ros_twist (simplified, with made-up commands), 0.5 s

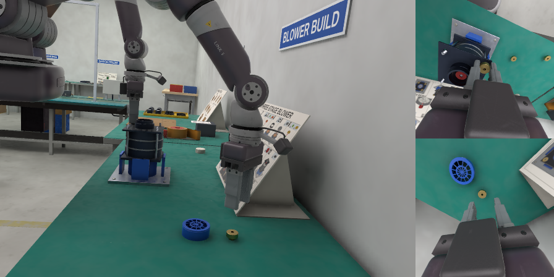R 501 -417 87, -1 0 -100, 81 58 -1, 43. L 357 70 178, 1 0 -100, 12 99 0, 23. Base. Camera 188 -964 326, 38 91 -18, 92 -37 9

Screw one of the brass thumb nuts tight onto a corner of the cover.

right_twist: {linear: {x: 0.000, y: 0.000, z: 0.000}, angular: {x: 0.00, y: 0.00, z: 0.00}}
right_gripper: {position: 0.043}
left_twist: {linear: {x: 0.000, y: 0.000, z: 0.002}, angular: {x: 0.00, y: 0.00, z: 0.41}}
left_gripper: {position: 0.038}
cmd_vel: {linear: {x: 0.000, y: 0.000}, angular: {z: 0.000}}
